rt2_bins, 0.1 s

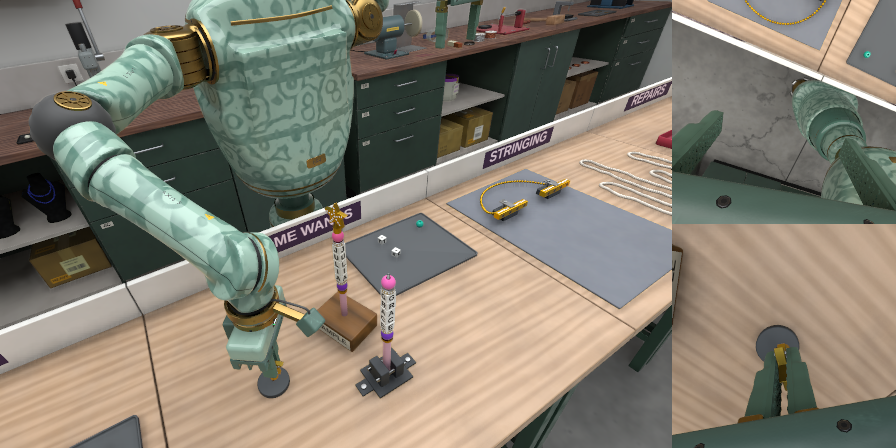R 521 -373 68, 0 0 -100, 69 -72 0, 7. L 283 350 395, 0 0 -100, 0 -100 0, 110. Base. Camera 858 -472 564, -65 48 -59, 63 78 -7

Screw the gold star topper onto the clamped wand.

0 132 133 144 128 128 138 255 128 128 128 128 128 128 0 128 128 128
